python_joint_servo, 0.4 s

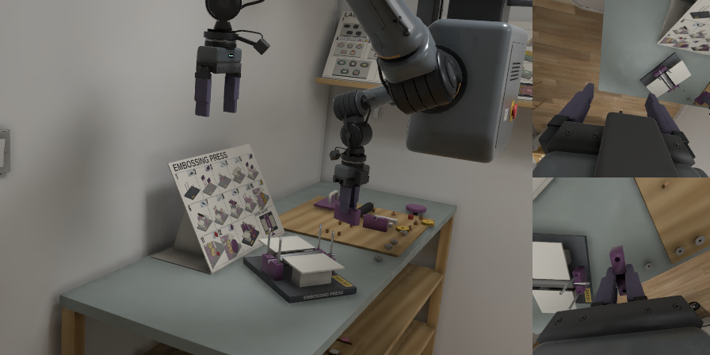R joints 74 49 -96 132 -84 -20 15, 307 -201 1001, 0 0 -100, -38 -93 0, 19. L joints -23 139 33 114 -69 39 146, 432 315 1300, 0 0 -100, 0 -100 0, 94. Torso joints 632. Base. Camera -241 1388 1459, 44 -87 -23, -88 -47 8
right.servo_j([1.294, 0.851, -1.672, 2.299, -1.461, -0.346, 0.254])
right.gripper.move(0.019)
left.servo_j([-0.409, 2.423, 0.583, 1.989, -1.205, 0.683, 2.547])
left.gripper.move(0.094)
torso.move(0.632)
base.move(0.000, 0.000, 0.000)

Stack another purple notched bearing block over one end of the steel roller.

right.servo_j([1.615, 0.426, -1.900, 2.260, -1.305, -0.164, 0.791])
right.gripper.move(0.000)
left.servo_j([-0.407, 2.421, 0.582, 1.990, -1.203, 0.683, 2.548])
